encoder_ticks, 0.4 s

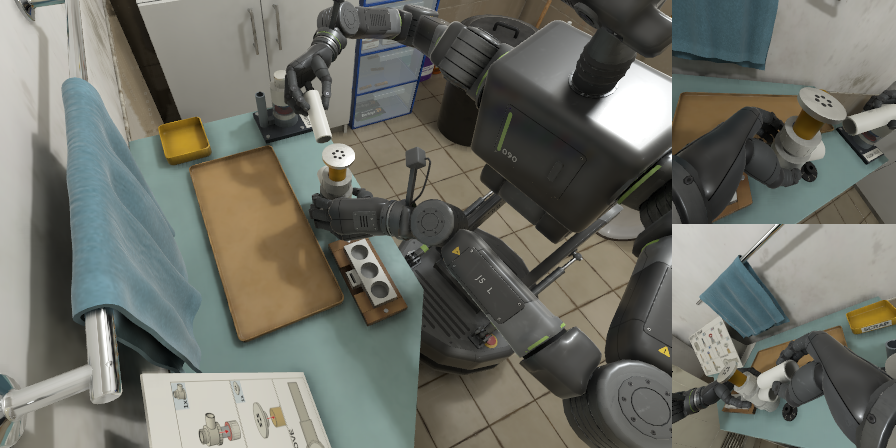R joints 138 123 -108 132 118 -42 44, 393 -329 930, 28 90 -35, 95 -30 -1, 23, tips 14 27 124, 23 64 125, 5 65 125, -10 42 56, -22 41 51. L joints 98 22 -90 116 39 -40 118, 445 -171 844, -24 -78 -57, -96 29 0, 59, tips 15 -9 124, 21 -84 126, 4 -82 126, -12 -83 122, -27 -82 111. Torso joints 122. Base. Camera 714 182 1392, -35 -45 -82, -82 57 4
3620,3450,820,3550,3389,1567,2552,23,14,27,124,23,64,125,5,65,125,-10,42,56,-22,41,51,3162,2295,1026,3365,2494,1596,3388,59,15,-9,124,21,-84,126,4,-82,126,-12,-83,122,-27,-82,111,122,0,0,2048

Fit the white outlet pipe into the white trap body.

3620,3450,820,3550,3389,1568,2552,8,18,65,107,20,45,117,5,46,116,-10,42,56,-21,41,52,3162,2295,1026,3365,2494,1596,3388,41,16,-33,121,21,-73,125,4,-76,125,-12,-77,122,-28,-89,109,122,0,0,2048
